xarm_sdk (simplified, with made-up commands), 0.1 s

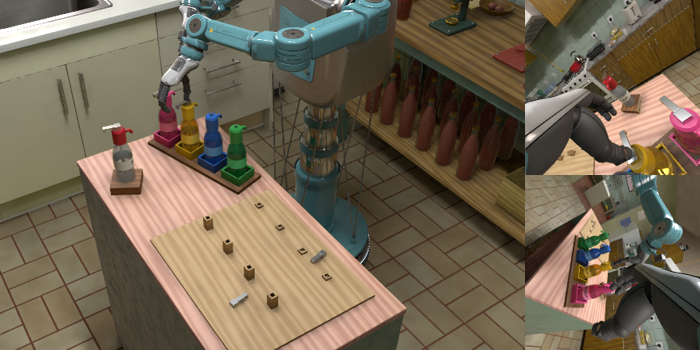R 436 -172 1111, 47 2 -88, 34 92 20, 67, tips 15 6 124, 21 88 126, 4 87 126. L 574 47 1092, 0 -1 -100, -96 -28 0, 61, tips 14 -8 124, 24 -84 125, 7 -84 125. Base. Camera 1218 1477 2098, -42 -65 -63, -84 55 0
right.set_servo_cartesian([436.2, -171.9, 1110.8, 167.4, 25.1, 154.5])
right.set_gripper_position(593)
right.move_thumb(15.4, 5.8, 124.1)
right.move_index(20.8, 88.0, 125.7)
right.move_middle(3.9, 87.5, 125.5)
left.set_servo_cartesian([573.8, 47.0, 1092.3, 180.0, -0.7, -73.6])
left.set_gripper_position(544)
left.move_thumb(14.5, -7.6, 124.0)
left.move_index(23.7, -84.3, 125.4)
left.move_middle(6.7, -83.9, 125.3)
base.move(0.0, 0.0, 0.0)

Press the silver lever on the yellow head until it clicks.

right.set_servo_cartesian([437.5, -172.0, 1110.1, 167.4, 25.1, 154.5])
right.move_thumb(15.5, 6.0, 124.1)
right.move_index(21.2, 87.8, 125.7)
left.set_servo_cartesian([572.9, 47.8, 1070.3, 180.0, 0.0, -73.6])
left.set_gripper_position(531)
left.move_thumb(14.9, -9.1, 124.3)
left.move_index(23.6, -84.3, 125.3)
left.move_middle(6.7, -84.1, 125.3)
